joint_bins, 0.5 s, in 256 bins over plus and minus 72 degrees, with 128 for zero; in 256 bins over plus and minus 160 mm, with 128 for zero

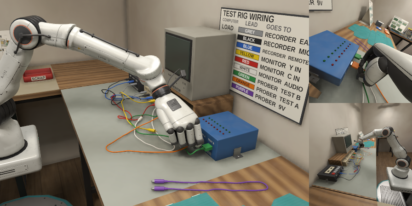R joints 31 29 84 -56 48 77, 659 -460 27, 25 -7 -97, 0 -100 7, 0, tips 23 56 154, 26 76 156, 9 63 93, -15 59 82, -31 58 74. Torso joints 355. Base. Camera 223 -1093 519, 39 83 -40, 90 -43 0

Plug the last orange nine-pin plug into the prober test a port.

128 128 127 128 129 127 0 129 130 127 129 125 127 128 128 128 128 128 128 128 128 128 128 128 128 128
